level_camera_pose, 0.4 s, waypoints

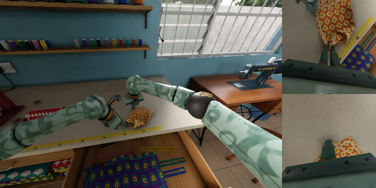R -51 425 455, -10 97 23, 91 0 42, 0. L -97 415 322, 38 86 33, 64 0 -76, 8. Base. Head -10 35. Camera 586, 0 57 82, 100 0 0
R487606364490597523591500542000 L476604331538586533564500424008 B500500500 E500500

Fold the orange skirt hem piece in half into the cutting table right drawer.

R487607364 L476604331538586533564500424007 E499500
